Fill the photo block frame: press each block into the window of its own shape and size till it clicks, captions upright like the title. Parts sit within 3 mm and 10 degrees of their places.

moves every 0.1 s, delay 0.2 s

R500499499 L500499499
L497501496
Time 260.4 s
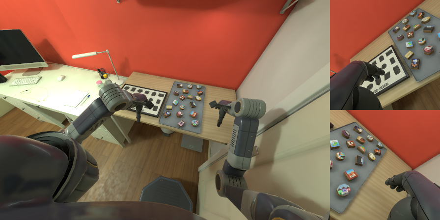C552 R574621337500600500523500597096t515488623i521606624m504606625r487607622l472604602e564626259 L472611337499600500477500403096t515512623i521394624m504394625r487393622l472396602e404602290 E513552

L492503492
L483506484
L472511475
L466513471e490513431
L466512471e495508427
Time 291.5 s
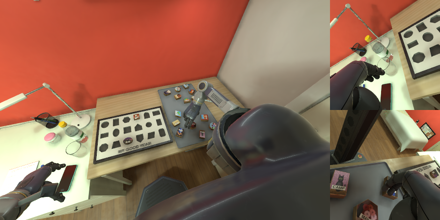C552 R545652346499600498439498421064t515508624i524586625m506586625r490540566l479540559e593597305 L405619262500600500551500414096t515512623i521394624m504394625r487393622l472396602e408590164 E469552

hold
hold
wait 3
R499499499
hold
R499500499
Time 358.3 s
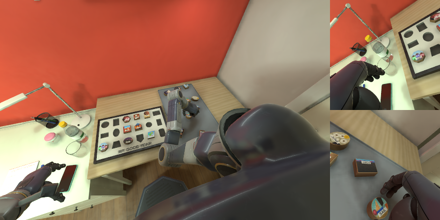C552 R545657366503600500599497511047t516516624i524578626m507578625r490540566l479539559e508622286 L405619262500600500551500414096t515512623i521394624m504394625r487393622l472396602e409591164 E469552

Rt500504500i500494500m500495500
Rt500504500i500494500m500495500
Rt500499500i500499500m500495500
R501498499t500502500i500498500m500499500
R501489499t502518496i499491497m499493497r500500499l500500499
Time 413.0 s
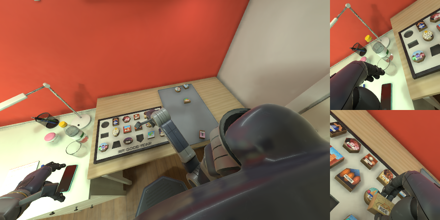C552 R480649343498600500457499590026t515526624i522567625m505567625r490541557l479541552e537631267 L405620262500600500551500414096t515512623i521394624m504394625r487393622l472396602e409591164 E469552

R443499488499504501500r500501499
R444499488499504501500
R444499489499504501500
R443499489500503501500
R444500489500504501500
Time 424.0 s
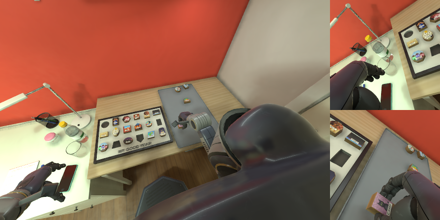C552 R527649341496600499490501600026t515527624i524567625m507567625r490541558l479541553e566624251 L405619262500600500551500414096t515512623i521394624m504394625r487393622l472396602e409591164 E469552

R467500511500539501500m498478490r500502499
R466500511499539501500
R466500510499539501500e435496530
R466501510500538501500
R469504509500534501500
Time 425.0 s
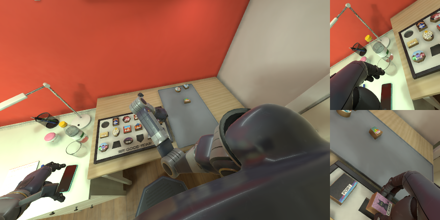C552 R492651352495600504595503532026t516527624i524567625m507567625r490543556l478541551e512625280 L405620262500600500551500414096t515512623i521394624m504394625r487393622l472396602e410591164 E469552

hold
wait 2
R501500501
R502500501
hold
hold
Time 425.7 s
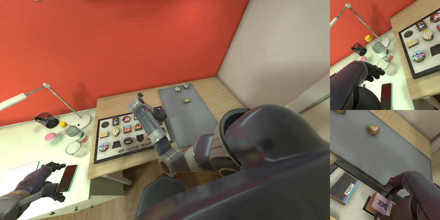C552 R491652353495600505596503528026t516527624i524567625m507567625r490543556l478541551e510624281 L405620262500600500551500414096t515512623i521394624m504394625r487393622l472396602e409591164 E469552

hold
R501505501t504536485i497482494m498480492
R501511501499499499500t503529490i498485496m498484494
R502511500t503525492i499488497m498486495
R502507500t502521493i499489497m499488495
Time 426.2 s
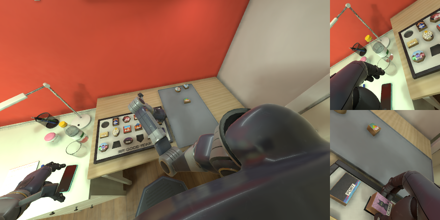C552 R491654353496600504596503528026t516526624i523567625m507567625r490543556l478541551e510624281 L405620262500600500551500414096t515512623i521394624m504394625r487393622l472396602e409591164 E469552

R503503499t502520495i499490498m500489496
R504501498500500499500t501518495i499491497m500490496
R504501498499500498500t500517496i499492498m500491497
R502502499498500497500t500516496i499493498m500492497
R501503500497500495500
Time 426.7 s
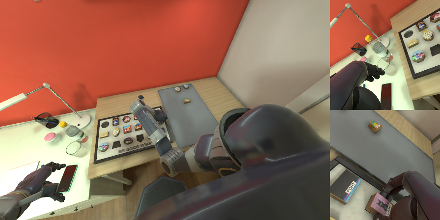C552 R492657353497600504596501529027t517525624i524567625m506566625r490543556l478541551e511624281 L405620262500600500551500414096t515512623i521394624m504394625r487393622l472396602e409591164 E469552

R501503500497500495500t499516496i499494498m499493497
Rt499515496
hold
Rt500515497i500494499m500493498
hold
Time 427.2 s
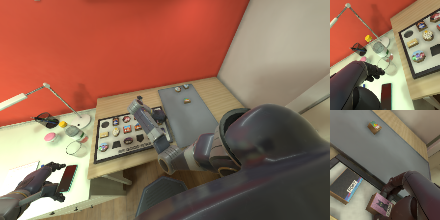C552 R492658353503600500596497529027t516525624i523567625m506566624r490543556l478541551e509623283 L405620262500600500551500414096t515512623i521394624m504394625r487393622l472396602e409591164 E469552

Rt500511498i500496499m500495499
R501502499t500504499i499499499m500498499
Rt500499500i499501500m500501500
Rt500498500i499502500m500502500
R501500499t500497500i500503500m499503500
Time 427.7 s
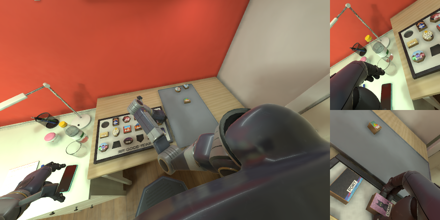C552 R492658353504600500596497529028t516524624i523568625m506567625r490543556l478541551e509623283 L405620262500600500551500414096t515512623i521394624m504394625r487393622l472396602e409591164 E469552

R501493499t500497500
R500485499t499497500i500501500
R496484498499500504500i500501500m500502500r500499502l501498502
R492489497498500509500i500501501m501502501r500498506l500498505
R489496496498500511500i501502501m501502501r500498504l500499504
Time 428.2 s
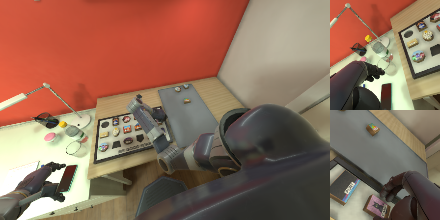C552 R491654353503600500596498529035t516521624i523571625m505570625r490543556l478541551e508623283 L405620262500600500551500414096t515512623i521394624m504394625r487393622l472396602e409591164 E469552

R489501496498500511500r500497504l500499503
R493504498498500507500m500501500r500498504l500500502
R499508499t500501500
R501513500l501500502
R501517499i500501500r500501502
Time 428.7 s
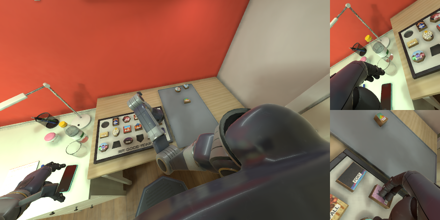C552 R485654351487599496595514529038t515520624i524573626m506573625r490539563l478539556e507622283 L405620262500600500551500414096t515512623i521394624m504394625r487393622l472396602e409591164 E469552

R501516499499500501500l501500502
Ri500504501m501503501l500500502
Ri500505502m501504502
Ri500506502m501505502
R499513499m501506503
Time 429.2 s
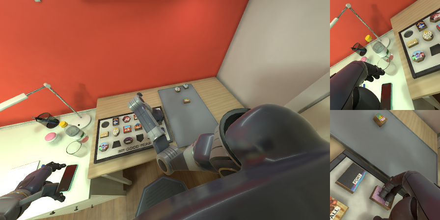C552 R485655353488599498595512528034t515521624i524569624m506570624r490540566l479539559e507623283 L405620262500600500551500414096t515512623i521394624m504394625r487393622l472396602e409591165 E469552

R500501499i500507503
R500488499i500507503m501506503
R501479500i500506502m500505502
R502475499i500499499m500499499e489493500
R502483498i500496499m499497499e490494498
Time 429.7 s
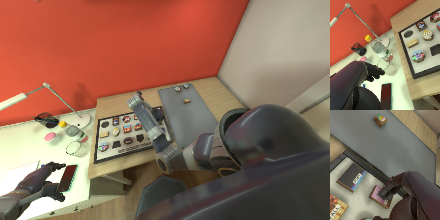C552 R485651351487599496595514529041t515521624i524577627m507576627r490540566l478539560e507622283 L405620262500600500551500414096t515512623i521394624m504394625r487393622l472396602e409591164 E469552

hold
hold
hold
B501499501
B505494506
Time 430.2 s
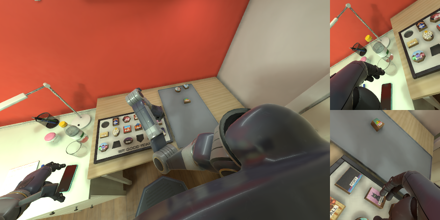C552 R485646351486599496595514529038t515521624i524573626m506574626r490540566l478539560e504620283 L405620262500600500551500414096t515512623i521394624m504394625r487393622l472396602e409591164 E469552

B514484517
B524473529
B532465538
B536460543
B538458546
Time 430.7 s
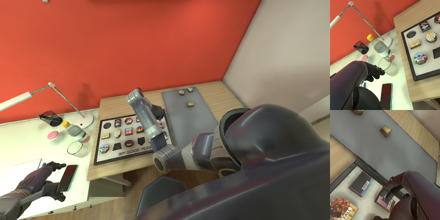C552 R486645352486599497595514529038t515521624i524573626m506573626r490540566l478539560e505620286 L406620263500600501551501414096t515512623i521394624m504394625r487393622l472396602e410591167 E469552

B537459545
B533464540
B526472531
B517481521
B507491509
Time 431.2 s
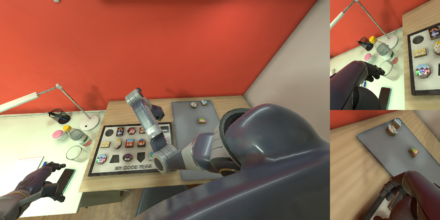C552 R485646351486599496595515529038t515521624i524573626m506573626r490540566l478539560e503620280 L405619261500600500551500414096t515512623i521394624m504394625r487393622l472396602e407591162 E469552

hold
hold
hold
hold
hold
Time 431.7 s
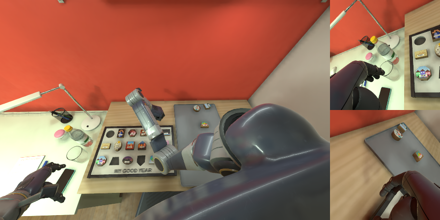C552 R485645351486599496595514529038t515521624i524573626m506573626r490540566l478539560e504620283 L405619262500600500551500414096t515512623i521394624m504394625r487393622l472396602e410591164 E469552

hold
hold
hold
hold
R507500502500497500500t500497500i500503500m500503500e500501497
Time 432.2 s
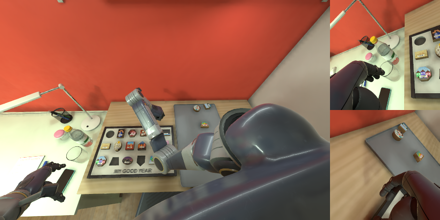C552 R485646351486599496595514529038t515521624i524573626m506573626r490540566l478539560e504620283 L405620262500600500551500414096t515512623i521394624m504394625r487393622l472396602e409591164 E469552

R515501506500494500500t500489500i500510500m500510500e502502495
R527502510500489499500e512507496
R539503513501484498500
R549504517502480498500
R554504519502477498500
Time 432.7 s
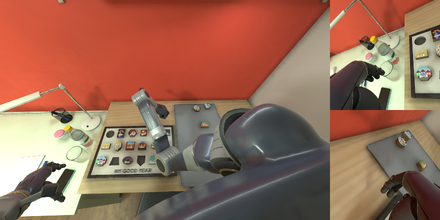C552 R494646354488599494590513541056t515511624i524582626m506582626r490540566l478539560e506622281 L405620262500600500551500414096t515512623i521394624m504394625r487393622l472396602e410591164 E469552

R555504520502476498500
R556503520502476498500
R556502519503477498500
R556501519503477498500
R556500520503476499500
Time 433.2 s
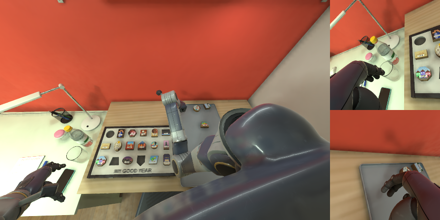C552 R524649365495600493564509576058t515510624i524583626m506583626r490540566l478539560e523629279 L405620262500600500551500414096t515512623i521394624m504394625r487393622l472396602e409591164 E469552

R556500520503476499500
R556500520503476499500
R556500520503476500500
R556501520504476500500
R555502519504477500500
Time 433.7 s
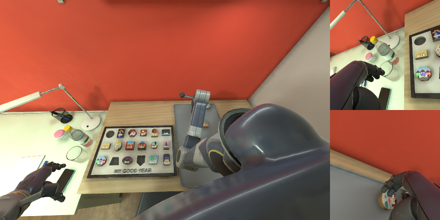C552 R555649377499600496524504597058t515510624i524583626m506583626r490540566l478539560e528629285 L405620262500600500551500414096t515512623i521394624m504394625r487393622l472396602e409591164 E469552

R550505517504479500500
R542509515503482500500
R528510510502488500500
R516509505502493500500
R507505502
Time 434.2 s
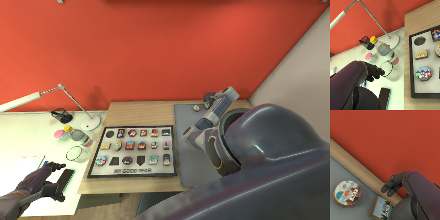C552 R581652386499600501485499599058t515510624i524583626m506583626r490540566l478539560e536622307 L405620262500600500551500414096t515512623i521394624m504394625r487393622l472396602e409591164 E469552

hold
hold
hold
hold
hold
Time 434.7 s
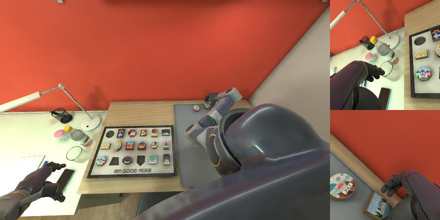C552 R584654388499600503481497598058t515510624i524583626m506583626r490540566l478539560e539620310 L405620262500600500551500414096t515512623i521394624m504394625r487393622l472396602e409591164 E469552

hold
R500499498
hold
R500500499500499500500
R500500499
hold
R499504500t500506500i500496500m500494500
R498514503
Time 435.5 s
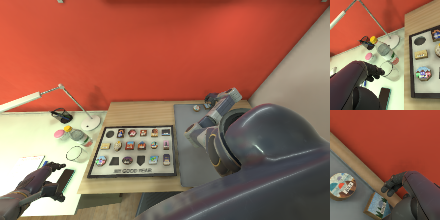C552 R584654387499600503481497598058t515510624i524583626m506583626r490540566l478539560e539620309 L405620262500600500551500414096t515512623i521394624m504394625r487393622l472396602e409591164 E469552

R499515503500499500500i500496499m500494499
R500507501t500504500i500494499m500494499
R500501500t500504500i500495500m500494500
Ri500496500
Rt500499500i500496500m501500500
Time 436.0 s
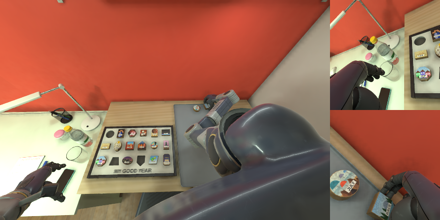C552 R583659388499600502480498598046t515516624i524578625m506576625r490540566l478539560e539621309 L405620262500600500551500414096t515512623i521394624m504394625r487393622l472396602e409591164 E469552

Ri500495500
R501494499t500502500i501500500m500498500
R501484499t501519497i499494499m499491498r500500499l500500499
R498477498500498500500t503536490i498487496m499483494r500500497l501500497
R494477494500494500500t504544483i497479494m499479491
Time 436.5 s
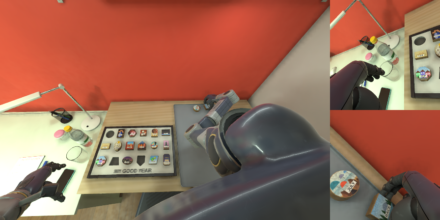C552 R583658388499600502480497598043t515515625i524573626m507574625r490540566l478539560e539621309 L405620262500600500551500414096t515512623i521394624m504394625r487393622l472396602e409591164 E469552

R487482488500486500500t504542484r500500497l501501497
R479488482500476501500t504542483i498478493m499477491r500500497l501500498
R472493476499467501500m500477491l500500498
R467496471499461501500r500500497l500500498
R464499469499459501500e500502497
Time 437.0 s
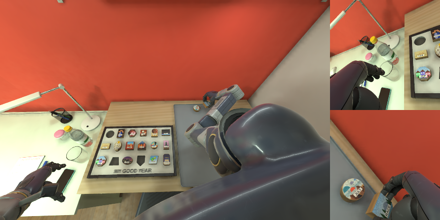C552 R577648384499600502459497591037t516520624i523573625m505572625r490540562l479540556e540620310 L405620262500600500551500414096t515512623i521394624m504394625r487393622l472396602e409591164 E469552

R463500468499458501500t503542483i498478494r500501497l500501498
R468499473499464501500
R479499482499475501500e513505490
R486500487499482501500r499501499l500501498e527507483
R488501487499484501500e530506482
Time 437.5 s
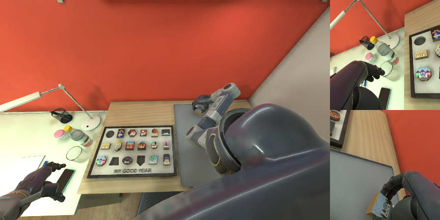C552 R558647368498600500408498540037t516520624i523572625m507572625r490541558l479540553e540622307 L405620262500600500551500414096t515512623i521394624m504394625r487393622l472396602e409591164 E469552

R487501487499485501500e527504485
R486500488499485501500r500501499e525501488
R483499486500482501500e527499489
R480500483500478501500e528496491
R479500482499476500500e527494495
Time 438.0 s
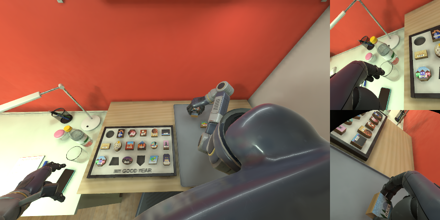C552 R550647362498600498400498509037t516520624i523572625m507572625r490542557l478541551e555624299 L405619262500600500551500414096t515512623i521394624m504394625r487393622l472396602e409591164 E469552

R476499480499473500500e527491499
R470500475499467501500e527487504
R465500471499461500500e524484511
R463500469499459500500e518481519
R462499468499458500500e514477527
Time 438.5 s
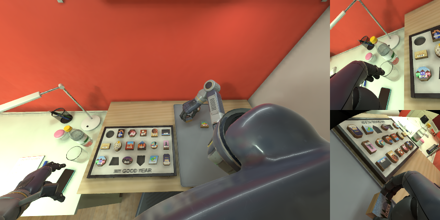C552 R537647351499600496409498459037t516520624i523572625m507572625r490542556l478541551e570620297 L405619262500600500551500414096t515512623i521394624m504394625r487393622l472396602e409591164 E469552

R462499468500458500500e509472537
R462499469500458500500e501467545
R462499469499457500500e488462551
R461499468499457500500e473459554
R461499468500458500500e458457553
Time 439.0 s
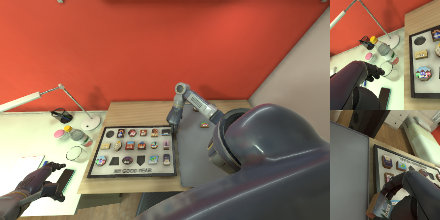C552 R517647333504600496466498406037t516520624i523572625m507572625r490542556l478541551e576606313 L405619262500600500551500414096t515512623i521394624m504394625r487393622l472396602e409591164 E469552

R461499468500458500500e442456548
R461499468500458500500e430465535
R461499468500458501500e422471521
R462499467500458501500e420479507
R463499468501458501500e419479496
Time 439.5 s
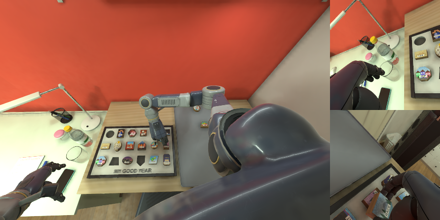C552 R496647316508600501545497411037t515520624i523572625m507572625r490542556l478541551e550584339 L405619262500600500551500414096t515512623i521394624m504394625r487393622l472396602e409591164 E469552

R463500468501458500500e421482485
R465501469501460500500e431491476
R470504472500465501500e444497472
R477507479500472501500e455491474
R486508487501482500500e469489481
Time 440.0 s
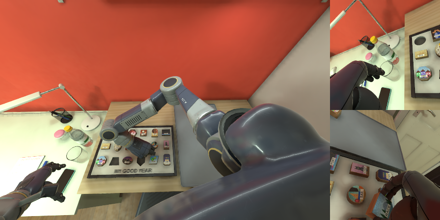C552 R476648299505600507595497470037t515520624i523572625m507572625r490542556l478541551e508575335 L405620262500600500551500414096t515512623i521394624m504394625r487393622l472396602e410591164 E469552

R492506493500490501500e483496488
R497503497
hold
hold
hold
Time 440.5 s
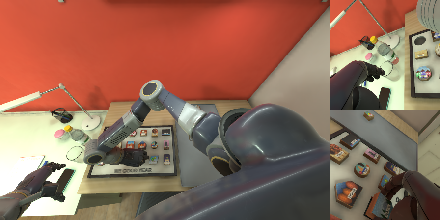C552 R467651292502600508600497502037t515520624i523572625m507572625r490542556l478541551e493572326 L405620262500600500551500414096t515512623i521394624m504394625r487393622l472396602e409591164 E469552

hold
hold
R502499500
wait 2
R504506502495498499500
R506511503491496498500t502536488i499482496m499481494r500501499
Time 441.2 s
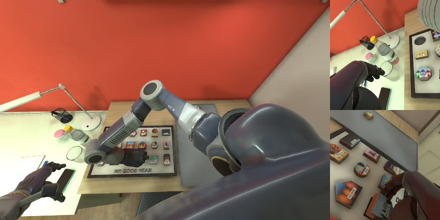C552 R467651292502600508600498501037t515520624i523572625m507572625r490542556l478541551e493572326 L405620262500600500551500414096t515512623i521394624m504394625r487393622l472396602e409591164 E469552

R505510502493497499500t501530491i499485496m499484495
R502507500t501525493i499487497m499486496
R501504498t501522495i499489498m499487496
R501502496499500500500t501520495i499490498m499488496
R501502497497500500500t501519496i499491498
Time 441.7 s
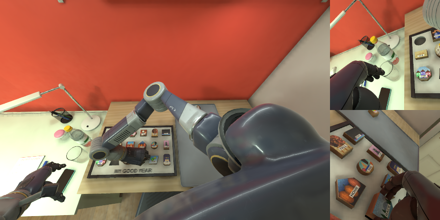C552 R469655293504600499600496505038t515520624i524572625m507573626r490543556l478541551e496575327 L405620262500600500551500414096t515512623i521394624m504394625r487393622l472396602e409591164 E469552

R501503499496500500500t501519496i499492498m500490497
R502504500495500500500t500518496
R501504501495500500500t500517497
R501503500497500500500i499492499m499491498
Ri499493499
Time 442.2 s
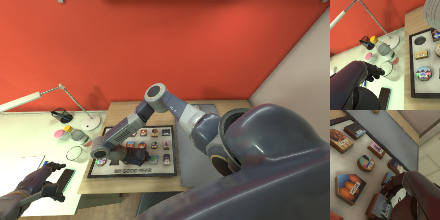C552 R469657292504600493600496506039t516518624i524572625m507572625r490543556l478541551e497577327 L405620262500600500551500414096t515512623i521394624m504394625r487393622l472396602e409591164 E469552

hold
Rt500516497
Rt500512498i499494499m500493498
Rt500504500i500498500m500498500
R501502499t500499500i500501500m500501500
Rt500498500i500502500m500502500
R501500499t500496500i500503500m500503500
R502493499t500495500i500504500m500504500e500494502
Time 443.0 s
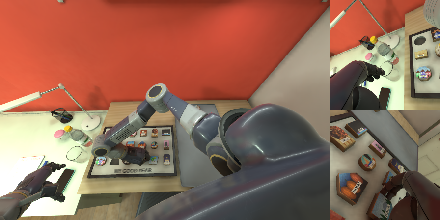C552 R469658292504599490600496506041t516518624i524573626m506573626r490543556l478541551e498577328 L405620262500600500551500414096t515512623i521394624m504394625r487393622l472396602e409591164 E469552

R501485500t499495500i500504500m500505500r500498504l500500503e499489503
R495485499502500504500t499499500r500499503l500499503
R489489498505500509500t499501500r500498507l501498506
R485495497506500512500r500499504l500499503
R484500496505501512500
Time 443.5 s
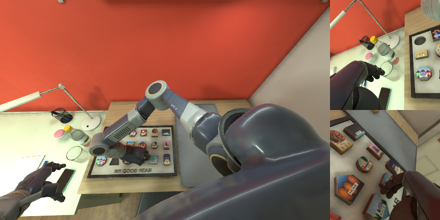C552 R468653292501600492600499506051t515512624i524579625m506579626r490541558l478541553e498574329 L405620262500600500551500414096t515512623i521394624m504394625r487393622l472396602e410591164 E469552

R490504497503501507500r500500502l500500502
R498508499
R501513500r500500502
R501516500r500500502l501500502
R501516500r500500502
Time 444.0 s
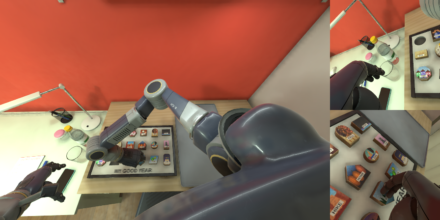C552 R461654291487599499599513505050t515514624i524578625m506579625r490540564l478540557e496572328 L405620262500600500551500414096t515512623i521394624m504394625r487393622l472396602e409591164 E469552

Ri500504501
R499515500i500505502m501505502
Ri500506502e501503500
Ri500507502m501506502
Ri500508502m501507502
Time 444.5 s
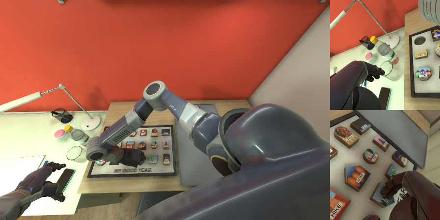C552 R461655292490599500599510505047t515514624i524575624m506576624r490540566l479540559e495574328 L405620262500600500551500414096t515512623i521394624m504394625r487393622l472396602e409591165 E469552

Rm501507503
Ri500509503m501508503e510521501
R499515499m501508503e516535500
Ri499509502m501508503e519540497
Ri499509501m501508502e519541494
